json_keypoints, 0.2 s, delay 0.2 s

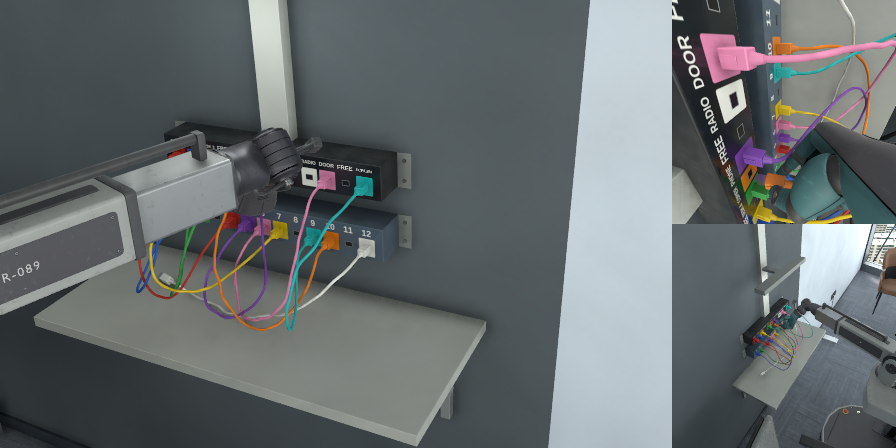R 766 -27 268, 59 81 0, -1 0 -100, 0, tips 14 37 122, 16 60 122, 7 33 70, -8 28 64, -17 31 56. Base. Camera -254 -810 820, 76 45 -46, 49 -87 -5
{"arm": {"points": [695.8, -123.8, 268.1, 766.5, -26.7, 277.5, 766.2, -26.7, 257.5], "thumb": [14.5, 36.7, 122.4], "index": [16.4, 59.8, 121.8], "middle": [6.9, 32.5, 69.7], "ring": [-7.5, 28.3, 63.5], "little": [-17.0, 31.4, 56.2]}, "base": [0.0, 0.0, 0.000]}

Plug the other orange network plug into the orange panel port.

{"arm": {"points": [696.4, -123.5, 267.7, 766.9, -26.3, 277.1, 766.6, -26.3, 257.0], "thumb": [18.0, 61.1, 111.3], "index": [20.4, 36.8, 113.8], "middle": [6.9, 32.5, 69.6], "ring": [-7.7, 28.4, 62.2], "little": [-16.6, 31.5, 56.8]}, "base": [0.0, 0.1, 0.000]}
